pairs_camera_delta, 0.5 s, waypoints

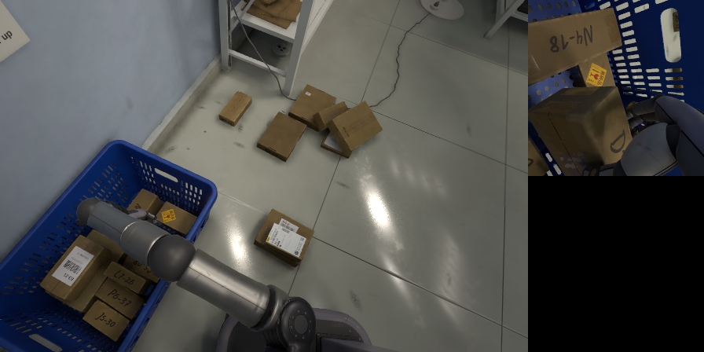R -382 179 860, 16 82 54, 34 -56 75, 47, tips 14 7 105, 18 67 105, 4 66 105, -11 66 102. Base. Camera 1104, 10 -45 -89

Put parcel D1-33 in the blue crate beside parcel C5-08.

position x=-11 y=+42 z=+85 rotation rx=-0.6 ry=+0.1 rz=-0.7 grip=-15 thumb thumb_x=-2 thumb_y=+22 thumb_z=-3 index index_x=+0 index_y=-12 index_z=-1 middle middle_x=+0 middle_y=-7 middle_z=-1 ring ring_x=+0 ring_y=-3 ring_z=-1 | base forward=+0 left=+0 turn_left=+0.0
